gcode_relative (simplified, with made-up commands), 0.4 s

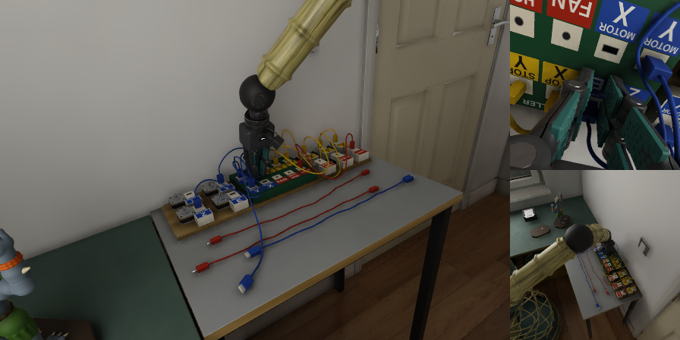R 845 -13 781, 24 -2 -97, 10 100 0, 16. Base. Camera 182 390 1174, 76 -46 -46, -56 -82 -11

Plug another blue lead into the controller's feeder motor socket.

G91 G1 X-0.6 Y0.2 Z1.4 A0.2 B0.1 C-0.1 S0.1
